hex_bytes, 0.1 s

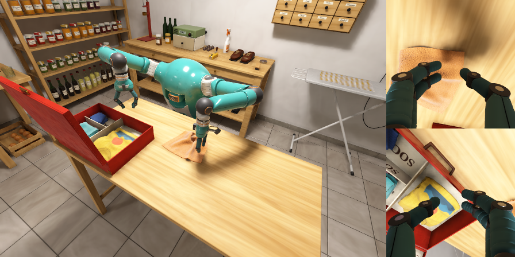R -326 538 842, 3 100 -6, 94 -1 33, 35, tips 0 -27 145, 12 26 146, -12 26 147. L 66 631 638, 0 100 0, -27 0 -96, 30, tips 0 24 146, 12 -23 147, -12 -23 147. Base. Camera 714, 3 63 78, 100 -5 0

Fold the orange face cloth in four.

800800800800800800B8B8008008008008008008008008007EA7F77FC800800800C24800800800800800800800800800800816800
